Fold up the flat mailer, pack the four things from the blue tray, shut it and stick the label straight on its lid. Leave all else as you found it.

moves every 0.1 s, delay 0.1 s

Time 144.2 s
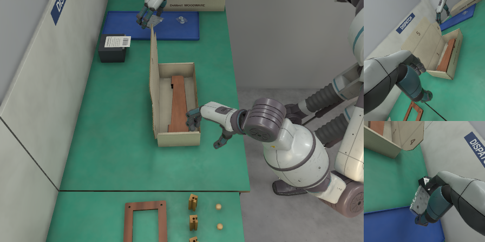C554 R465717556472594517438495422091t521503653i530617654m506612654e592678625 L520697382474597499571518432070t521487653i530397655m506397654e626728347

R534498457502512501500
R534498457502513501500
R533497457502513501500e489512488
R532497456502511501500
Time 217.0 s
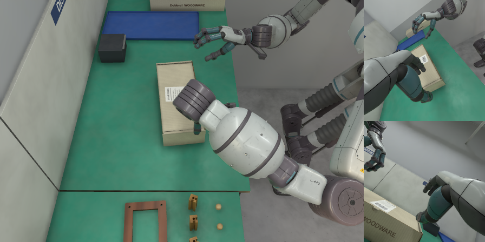C554 R521704486416550480452413486074t521511653i530605655m505605654e644742588 L511702402500600499511499401074t521489653i530395655m506395655e600689327

hold
hold
hold
hold
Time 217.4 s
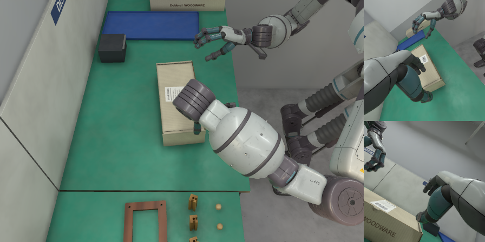C554 R522704486416550480452413486074t521511653i530605655m505605654e644742588 L511702402500600499511499401074t521489653i530395655m506395655e600689327

hold
hold
hold
hold
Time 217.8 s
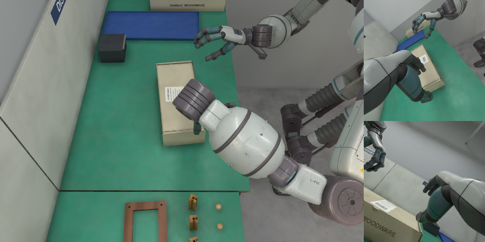C554 R522704486416550480452413486074t521511653i530605655m505605654e644742588 L511702402500600499511499401074t521489653i530395655m506395655e600689327

done
